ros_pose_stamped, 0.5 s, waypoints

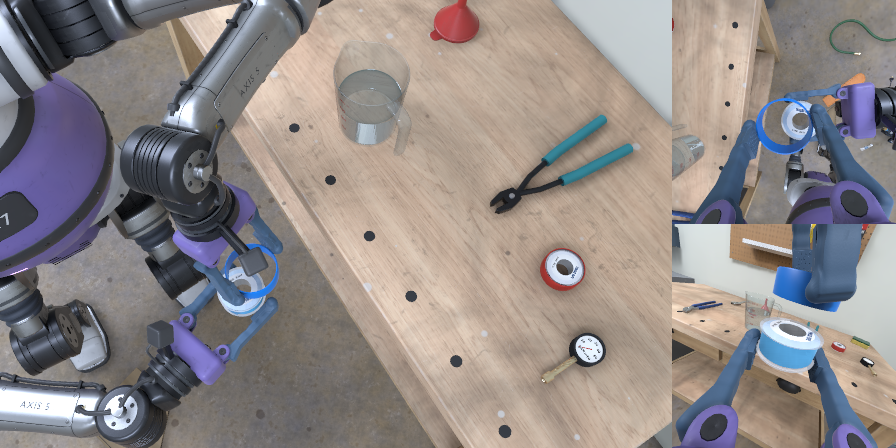R 478 264 158, -31 95 0, 95 31 0, 57. L 478 279 237, 29 13 -95, 41 -91 0, 63. Camera 743 234 984, -32 20 -93, 53 85 0
right_pose: {position: {x: 0.4778, y: 0.2643, z: 0.1580}, orientation: {x: -0.416, y: -0.572, z: -0.415, w: 0.573}}
right_gripper: {position: 0.0569}
left_pose: {position: {x: 0.4783, y: 0.2794, z: 0.2373}, orientation: {x: -0.965, y: -0.207, z: -0.158, w: 0.032}}
left_gripper: {position: 0.0631}

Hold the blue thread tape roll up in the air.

right_pose: {position: {x: 0.4777, y: 0.2645, z: 0.1580}, orientation: {x: -0.416, y: -0.571, z: -0.415, w: 0.573}}
right_gripper: {position: 0.0460}
left_pose: {position: {x: 0.4826, y: 0.4736, z: 0.2264}, orientation: {x: -0.946, y: -0.285, z: -0.150, w: 0.045}}
left_gripper: {position: 0.0503}
